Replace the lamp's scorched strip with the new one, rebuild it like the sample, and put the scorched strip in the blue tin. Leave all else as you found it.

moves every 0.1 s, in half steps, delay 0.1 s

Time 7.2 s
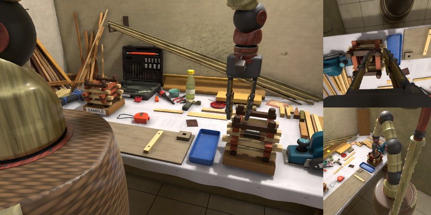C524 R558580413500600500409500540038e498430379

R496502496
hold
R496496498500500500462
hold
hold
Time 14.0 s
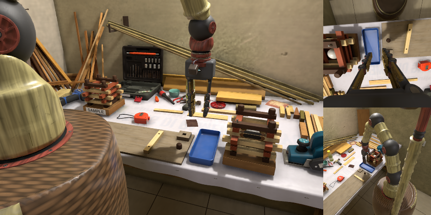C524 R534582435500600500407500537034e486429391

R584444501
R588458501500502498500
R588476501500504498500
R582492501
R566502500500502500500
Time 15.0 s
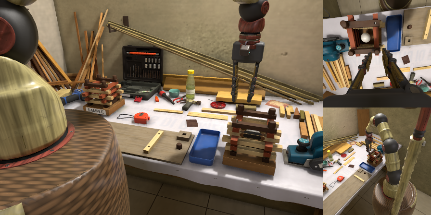C524 R567573436499600500409499540034e500437389

hold
hold
R500514500500502498500
R500530500
R496536498
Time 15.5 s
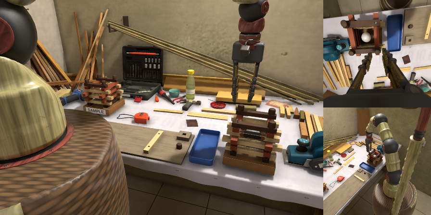C524 R568574436500600500409500541034e500437390

R498528498
R498514496
hold
hold
R496496498500500500466
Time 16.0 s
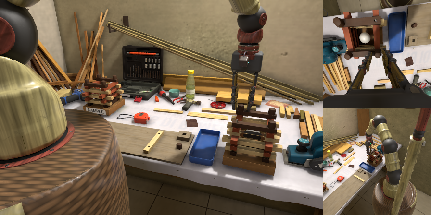C524 R568581436500600500409500541034e502441391

hold
hold
hold
hold
hold
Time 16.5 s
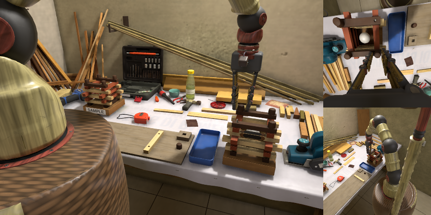C524 R568581436500600500409500541026e503441391

hold
hold
hold
hold
hold
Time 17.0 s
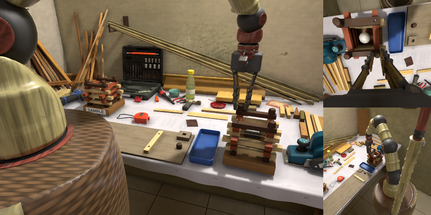C524 R568581436500600500409500541020e503441391

hold
R498488496
R498478496
R494460496
R486452495
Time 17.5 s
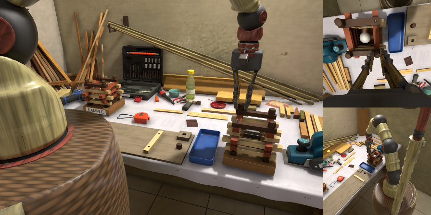C524 R567577436500600500409500541020e501439390

R467456492500498500500
R447470489500496500500
R427484484
R413494481500496500500
R402510478
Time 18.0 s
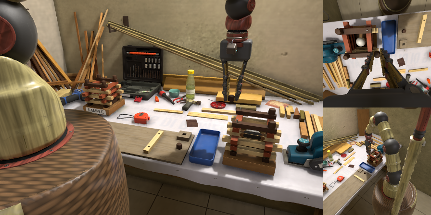C524 R555571433501600500408501539020e493431387

R402524478500496502500
R407542480500496502500
R415554481
R419564481500498502500
R423568483
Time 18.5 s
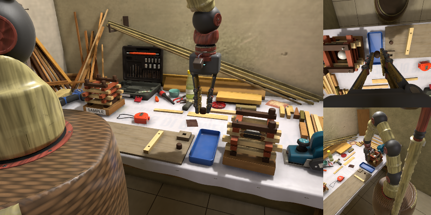C524 R529583428501600500407501536020e484427388

R425572483500498500500
R429574482
R437578486502498500500
R449582489
R467576492
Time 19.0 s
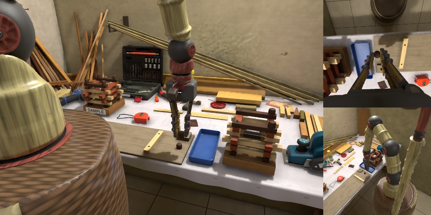C524 R512605425501600500406501535020e485438397

R482566493
R492550496
R494538496
R498520498
R498510498
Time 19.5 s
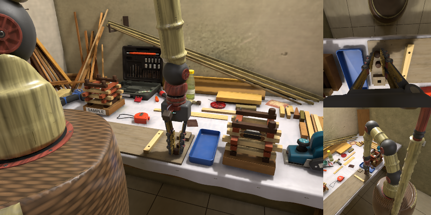C524 R509618424500600500406500535020e489448403

hold
R498500498
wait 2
R498498498500500500514
R498496498
hold
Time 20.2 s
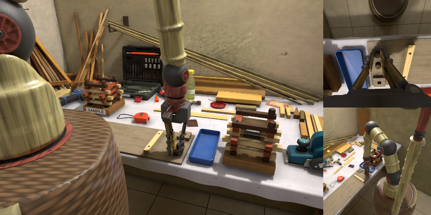C524 R509618424501600500406500535020e489448403

R498494498
R498486498
R498472498
R502444498
R508420496
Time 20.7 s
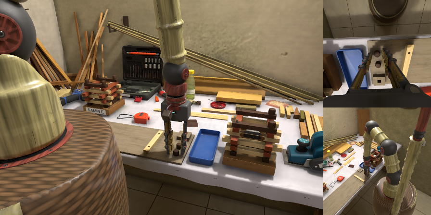C524 R509615424501600500406500535034e487444400

R525404490
R541402483
R559406480
R569414476498502500500
R577418475498504500500
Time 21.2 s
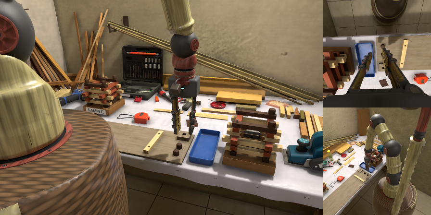C524 R520591421501600501406500535034e483428387

R579422475
R583426475498502500500
R587434473498502500500
R594454468500504500500
R600474466
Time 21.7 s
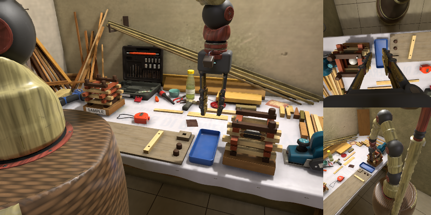C524 R542573415500600500407500537034e487423377

R604486466
R602494468498502498500
R596496470
R586500471
R571502476500502498500
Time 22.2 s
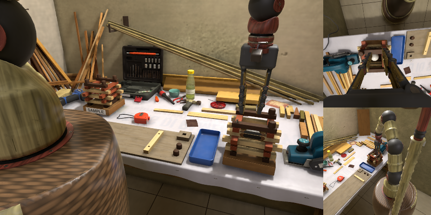C524 R570571406499600500408499539034e501431373

R551506481
R531504488
R516502493
R504498496
Re514502507
